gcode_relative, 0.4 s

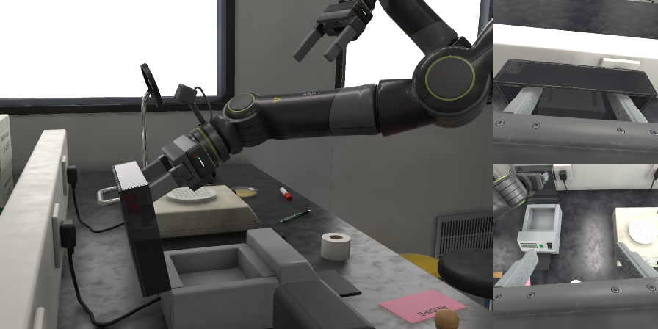R 626 86 417, 42 53 -73, 78 -63 -1, 110. L 752 497 209, 60 62 -50, 71 -70 0, 92. Camera 262 1075 404, 45 -87 -20, -89 -46 1

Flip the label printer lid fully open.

T2 G91 G1 X-7.8 Y-7.6 Z5.2
